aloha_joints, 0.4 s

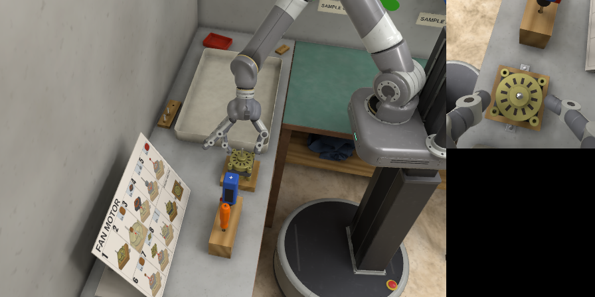R joints 41 40 34 119 2 39 -34, 510 38 140, 0 48 -88, 100 2 0, 72, tips 0 -53 176, 30 122 159, 0 43 178, -30 120 161. Torso joints 854. Camera 572 1062 1255, 0 -67 -74, -100 -4 3
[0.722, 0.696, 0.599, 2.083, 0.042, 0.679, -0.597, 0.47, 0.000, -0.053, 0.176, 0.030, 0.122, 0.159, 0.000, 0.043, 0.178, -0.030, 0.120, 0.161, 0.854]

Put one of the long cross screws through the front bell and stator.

[0.606, 0.577, 0.515, 2.063, -0.093, 0.752, -0.531, 0.25, 0.000, -0.036, 0.176, 0.030, 0.125, 0.157, 0.000, 0.024, 0.178, -0.030, 0.124, 0.157, 0.854]
